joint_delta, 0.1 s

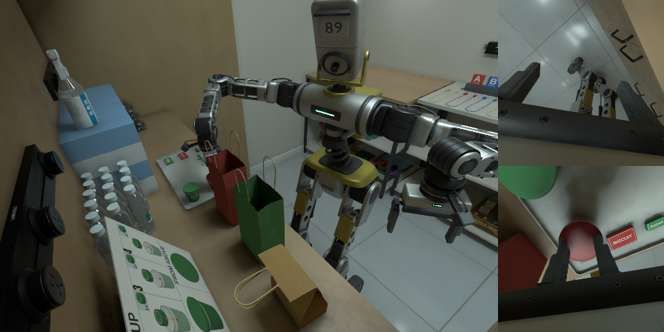R joints 105 60 -112 107 -86 79 -110, 423 -282 976, 1 0 -100, -42 -91 0, 34. L joints 105 95 -87 125 -81 105 -119, 289 396 1072, 1 0 -100, 50 -87 0, 110. Torso joints 447. Base. Camera 818 458 1574, -50 -65 -57, -74 66 -9

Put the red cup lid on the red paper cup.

R485497492493495485496500 L501493501496502503503500 T498 B500500500
